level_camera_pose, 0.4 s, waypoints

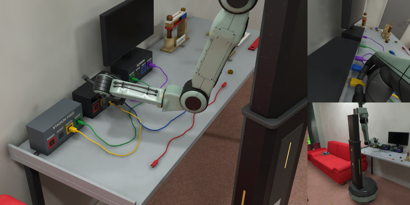R -191 1036 1528, -29 92 26, 62 -3 78, 3, tips 20 40 129, 24 70 132, 8 54 76, -13 51 68. Base. Camera 1073, 0 56 83, 100 0 0
R452759632471592526562497578003t500500500i500500500m500500500r500500500 B500500500

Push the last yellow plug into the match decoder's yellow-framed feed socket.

R450759633471592526563497578000t506527484i506473481
